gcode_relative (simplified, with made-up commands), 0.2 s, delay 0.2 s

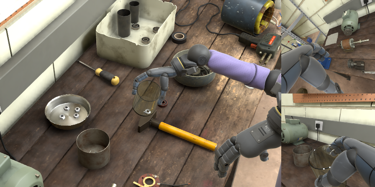R 424 -571 142, 52 38 -76, 79 -56 25, 68, tips 16 0 106, 26 83 107, 7 83 107. L 406 -82 375, 0 0 -100, -100 0 0, 83, tips 17 11 104, 26 -92 107, 7 -92 107. Camera 828 417 1110, -27 -69 -67, -94 33 3

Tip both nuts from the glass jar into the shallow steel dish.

T1 G91 G1 X39.4 Y-20.7 Z-1.7 A-6.0 B0.5 C0.2 S52.7
